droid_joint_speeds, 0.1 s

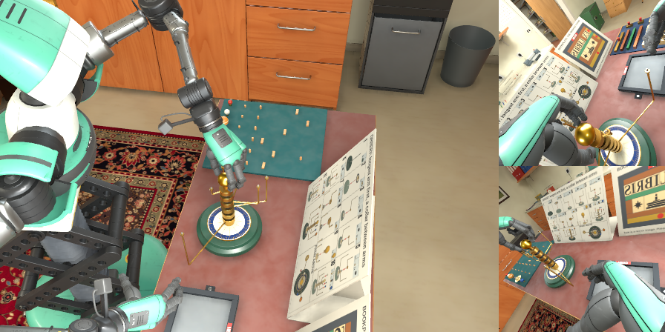R joints 107 133 -106 127 -45 59 -173, 296 -336 924, -9 88 -48, 96 -5 -27, 96, tips 15 -12 123, 21 106 124, 4 106 125, -13 107 122, -28 104 102. L joints 122 23 -102 106 87 -50 36, 469 -98 970, 1 0 -100, -61 79 -1, 44, tips 15 -17 124, 24 -76 126, 6 -76 125, -10 -40 65, -21 -39 58. Torso joints 189. Base. Camera 493 -869 1869, 3 67 -74, 100 -7 -2

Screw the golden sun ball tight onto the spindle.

[0.00, 0.00, 0.01, 0.01, 0.00, 0.00, 0.01, 0.00, 0.000, 0.000, 0.000, 0.000, 0.000, 0.000, 0.000, 0.000, 0.000, 0.000, 0.000, 0.000, 0.000, 0.000, 0.000, 0.30, -0.44, -0.11, 0.11, -0.58, -0.94, 2.44, 0.54, 0.000, 0.000, 0.000, 0.000, 0.000, 0.000, 0.000, 0.000, 0.000, 0.000, 0.000, 0.000, 0.000, 0.000, 0.000, -0.001, 0.000, 0.000, 0.00]
